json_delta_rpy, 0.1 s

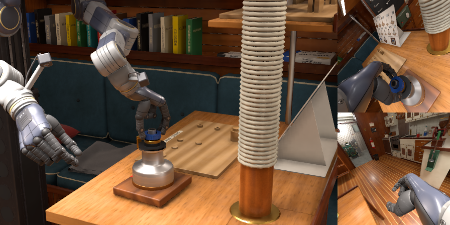R 519 -468 1084, 61 36 -71, 50 -87 -1, 20, tips 15 23 124, 15 71 125, 6 43 74, -10 41 66, -21 39 59. L 516 -136 1029, 0 0 -100, -42 -91 0, 45, tips 15 -15 125, 24 -75 125, 6 -76 126, -10 -40 66, -21 -39 59. Base. Camera 1083 -1165 1440, -43 85 -29, 89 45 -1

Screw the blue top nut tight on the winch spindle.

{"right": {"grip": 0.20}, "left": {"grip": 0.41, "thumb": {"thumb_x": 0.1, "thumb_y": -4.6, "thumb_z": -0.5}, "index": {"index_x": 0.0, "index_y": 1.0, "index_z": -0.5}, "middle": {"middle_x": -0.2, "middle_y": 1.1, "middle_z": -0.5}}}
